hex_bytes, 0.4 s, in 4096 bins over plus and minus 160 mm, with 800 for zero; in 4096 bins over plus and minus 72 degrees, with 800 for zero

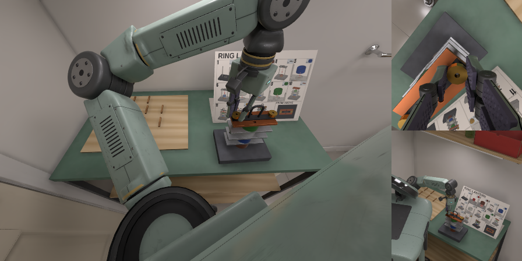R 126 278 286, 0 100 0, -72 0 70, 23. Base. Head -27 52. Camera 481, 0 79 62, 100 0 0

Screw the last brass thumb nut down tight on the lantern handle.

80F8027F77FC80B425AEE800800800800800
